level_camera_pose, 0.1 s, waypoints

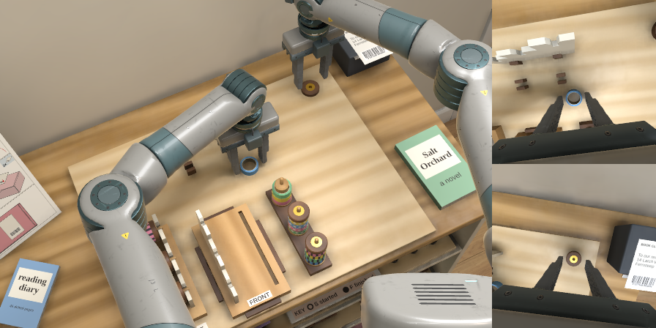R 92 1217 921, 0 100 0, 90 0 43, 56. L -54 1239 709, 0 100 0, 91 0 42, 54. Base. Camera 1279, -4 87 49, 100 5 0
R523804480500600500590500543056 L486810427500600500591500542054 B500500500

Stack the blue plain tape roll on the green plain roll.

R523804480500600500591500542056 L486812427500600500591500542054
